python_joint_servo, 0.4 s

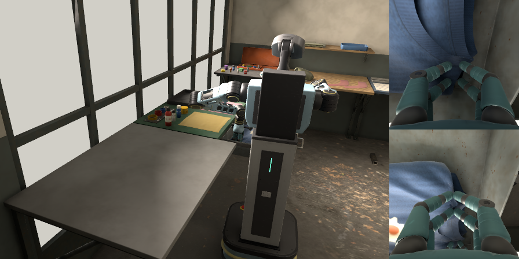R joints 91 4 -123 108 -100 59 113, 301 25 661, 0 0 -100, -99 12 0, 0, tips 19 -8 129, 19 6 128, -19 6 128, -19 -8 129. L joints 40 65 -77 127 51 -75 58, 324 219 636, 5 -1 -100, -99 12 -5, 12, tips 19 17 131, 19 -11 129, -19 -13 130, -19 15 130. Torso joints 564. Base. Camera -1498 42 1512, 88 23 -40, 27 -96 3
right.servo_j([1.596, 0.068, -2.141, 1.885, -1.742, 1.021, 1.980])
right.gripper.move(0.000)
right.move_thumb(0.019, -0.008, 0.129)
right.move_index(0.019, 0.006, 0.128)
right.move_middle(-0.019, 0.006, 0.128)
right.move_ring(-0.019, -0.008, 0.129)
left.servo_j([0.690, 1.129, -1.350, 2.209, 0.882, -1.304, 1.008])
left.gripper.move(0.012)
left.move_thumb(0.019, 0.017, 0.131)
left.move_index(0.019, -0.011, 0.129)
left.move_middle(-0.019, -0.013, 0.130)
left.move_ring(-0.019, 0.015, 0.130)
torso.move(0.564)
base.move(0.000, 0.000, 0.000)

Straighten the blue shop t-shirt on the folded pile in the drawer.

right.servo_j([1.596, 0.068, -2.140, 1.884, -1.741, 1.021, 1.979])
right.move_thumb(0.019, 0.015, 0.114)
right.move_index(0.019, -0.027, 0.103)
right.move_middle(-0.019, -0.027, 0.102)
right.move_ring(-0.019, 0.026, 0.103)
left.servo_j([0.686, 1.124, -1.353, 2.199, 0.875, -1.297, 1.007])
left.gripper.move(0.000)
left.move_thumb(0.019, 0.005, 0.127)
left.move_index(0.019, 0.001, 0.124)
left.move_middle(-0.019, 0.002, 0.124)
left.move_ring(-0.019, -0.002, 0.124)
